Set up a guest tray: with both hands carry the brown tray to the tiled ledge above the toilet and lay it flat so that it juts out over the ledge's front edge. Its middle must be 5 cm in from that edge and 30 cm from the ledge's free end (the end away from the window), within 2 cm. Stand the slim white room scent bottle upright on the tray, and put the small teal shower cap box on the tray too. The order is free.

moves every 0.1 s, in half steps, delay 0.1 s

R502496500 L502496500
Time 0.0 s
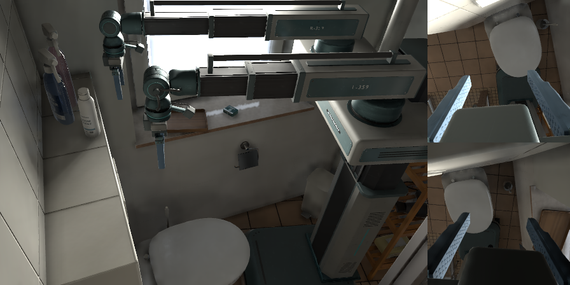C542 R430688516501600499489501599080e455625519 L474688437499600500490500600080e500625438

R516496513500498500500 L500496510500504500500
R535496531502496502500 L497496526500510502500
R554496550502494502500 L494496542500516502500
R570496565500492502500 L490496554500522502500
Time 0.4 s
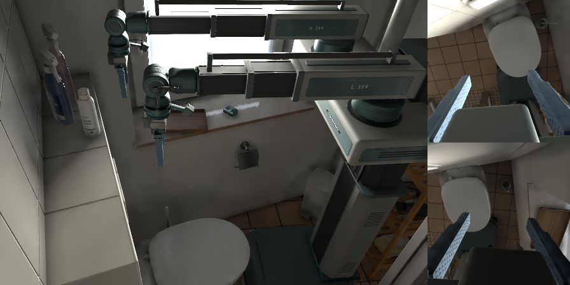C542 R437688522500600500486500599080e462625524 L473688442499600500498500600080e499625443

R577496571500490502500 L488496560500524502500
R579496573500490502500 L488496560500526502500
R581496573500490502500 L488496560500526504500
R579496573500490502500 L488496562500524504500
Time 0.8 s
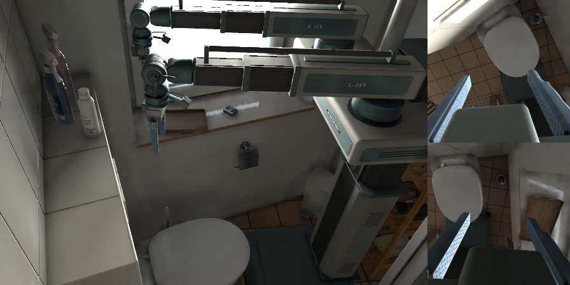C542 R452688536498600499480500598080e476625535 L470688453497600500514500599080e497625451

R579496573500490504500 L488496562502526502500
R579496573500490502500 L488496562502526502500
R579496573500490502500 L488496562502524502500
R579496573500490502500 L488496560502524502500
